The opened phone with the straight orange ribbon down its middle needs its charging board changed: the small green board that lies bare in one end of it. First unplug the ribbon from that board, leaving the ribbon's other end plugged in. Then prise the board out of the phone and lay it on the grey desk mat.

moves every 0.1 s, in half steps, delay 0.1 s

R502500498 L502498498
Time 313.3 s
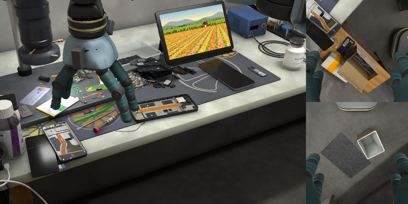C533 R648597397500600500404500528112t519434631i519566631m481566631r481434631e715550359 L474599396500600500596500472112t519566631i519434631m481434631r481566631e551545397

hold
hold
hold
R500498496
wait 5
L500498496
L498500490496504502500
L497502476490510504500e504494500
L493506460482518508500e504490500
L491508444472526509500e510484500
L488508426462538511500e514488502
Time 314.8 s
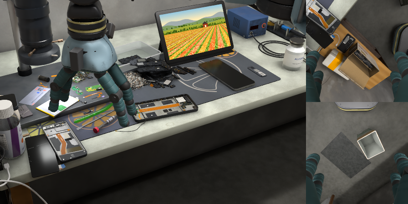C533 R648597397500600500404500528112t519434631i519566631m481566631r481434631e715550359 L473599393498600494594500466112t519566631i519434631m481434631r481566631e551544397

L484502412450550511500e514484502
L478496400440564507500e514478500
L474488393428578502500e520476500
L468476395418594496500e520470498
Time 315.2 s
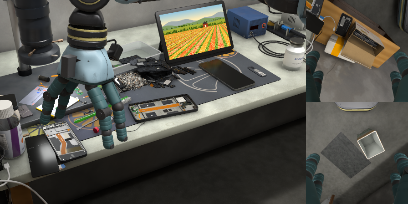C533 R648597397500600500404500528112t519434631i519566631m481566631r481434631e715550359 L470600378487594470581492442112t519566631i519434631m481434631r481566631e554540397

L462464405410610488500e526468499
L454454427400626478500e530468499
L445450457393642468500e530464497
L440454497385656457500e530462495
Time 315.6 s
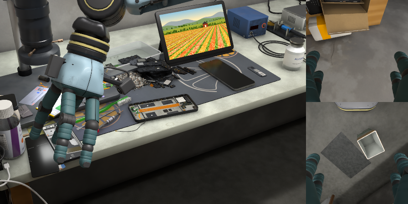C533 R648597397500600500404500528112t519434631i519566631m481566631r481434631e715550359 L463594363465574442535453419112t519566631i519434631m481434631r481566631e557534397

L441466545379670449500e532460493
L452488595375682441500e534458491
L477516642373692437500e536458489
L516542678373700437500e536454485
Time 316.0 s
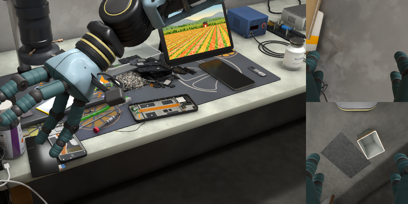C533 R648597397500600500404500528112t519434631i519566631m481566631r481434631e714550359 L453589370429551452456414473112t519566631i519434631m481434631r481566631e562527395

L562556701377706443500
L605556710385706451500e541446477
L642546701393702462500e541444471
L668532676403698472500e539442467
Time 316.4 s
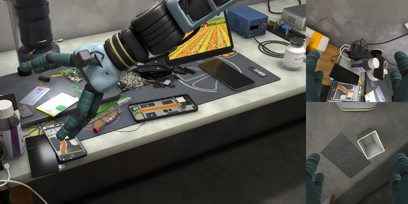C533 R648597397500600500404500528112t519434631i519566631m481566631r481434631e714550359 L461597403421561505466450580112t519566631i519434631m481434631r481566631e568519392

L685522640408692478500e539444463
L694514598416684484500e537446461
L693508556422676488500e533450461
L682504518428666490500e529452461
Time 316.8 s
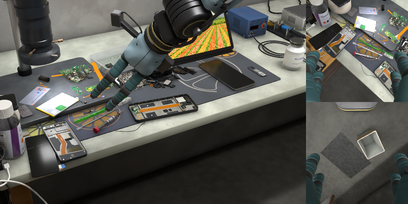C533 R648597397500600500404500528112t519434631i519566631m481566631r481434631e714550359 L491602427454581536557496582112t519566631i519434631m481434631r481566631e575510386

L662498486434654491500e525458463
L639492461438638493500e523464464
L615486444444624493500e521470466
L591482438450608493500e519474470
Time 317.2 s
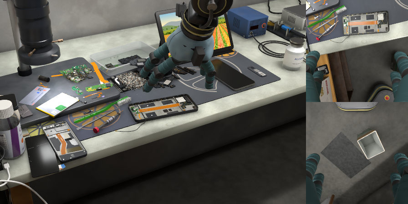C533 R648597397500600500404500528112t519434631i519566631m481566631r481434631e714550359 L517602425486595528599511510112t519566631i519434631m481434631r481566631e580504380

L569480435456592493500e517480474
L551480441462576495500e512484480
L535482451468558497500e510488484
L523484462476542497500
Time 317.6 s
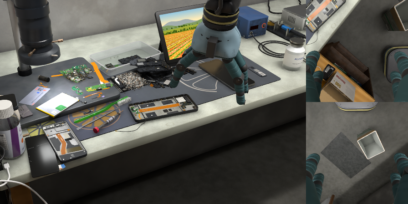C533 R649597397500600500404500528112t519434631i519566631m481566631r481434631e714550359 L529600415499600508591505458112t519566631i519434631m481434631r481566631e582500375

L513490476
L506494486492512498500
hold
hold
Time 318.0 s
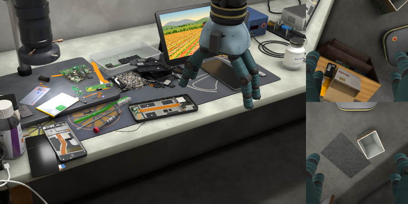C533 R649597397500600500404500528112t519434631i519566631m481566631r481434631e714550359 L531598412500600500584500446112t519566631i519434631m481434631r481566631e582500375

hold
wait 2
L502496496
hold
hold
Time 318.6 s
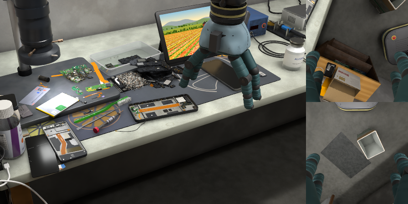C533 R649597397500600500404500528112t519434631i519566631m481566631r481434631e714550359 L531598411500600500584499445112t519566631i519434631m481434631r481566631e583500374

hold
L466498521502500502500t500498500i500502500m500503500r500497500e491522528
L431496545504500504500t500488500i500512500m500512500r500488500
L401496564504502506500t500488500i500512500m500512500r500488500
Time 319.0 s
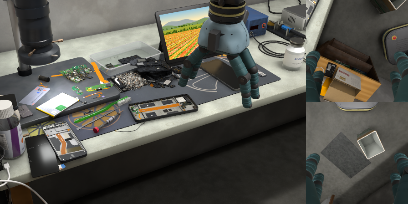C533 R649597396500600500404500528112t519434631i519566631m481566631r481434631e714550359 L527598414500600500584500445109t519562631i519437631m481438631r481562631e581502377

R500500500 L388496572504502506500t500489500i500511500m500511500r500489500
L386496572504500506500t500489500i500511500m500511500r500489500e417548548
L386494572506500506500t500489497i500511499m500511498r500489498e411550542
L386492572506500508500t500489492i500511495m500511494r500489494e409554536
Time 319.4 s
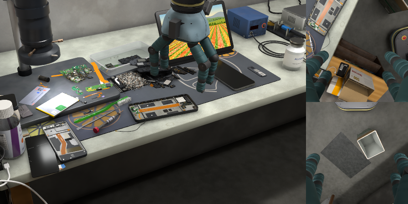C533 R648597397500600500404500528112t519434631i519566631m481566631r481434631e714550359 L509597426497600501584503445079t519546631i519452631m481452631r481548631e568510386

L386492572506500508500t500485485i500511488m500512487r500488487e407562532
L386494572506500508500t500485484i500516483m500516483r500484483e407578532
L388494572506500508500t500488487i500514484m500514485r500486485e405594528
L392496570t500492491i500511488m500510489r500490489e394604514
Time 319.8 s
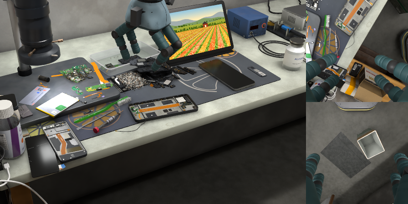C533 R649597397500600500404500528112t519434631i519566631m481566631r481434631e715550359 L491596438494600503583507445044t519529614i519469617m481469616r481531616e553521391

L399496568506500506500t500492495i500508492m500508493r500491493
L423496548t500490498i500508496m500508496r500492496
L453496525506500504500t500490499i500510498m500510498r500490498
Lt500495500i500510499m500506499r500494499
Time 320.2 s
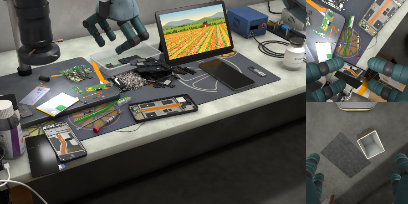C533 R648597397500600500404500528112t519434631i519566631m481566631r481434631e715550359 L477596447492600505583509445023t519518609i519479609m481479609r481521609e537537390

Lt500496500i500505500m500505500r500495500
Lt500499500i500503500m500503500r500497500
Lt500496497i500505496m500507496r500494496
R500500498 L500500498t500499499i500502499m500502499r500498499
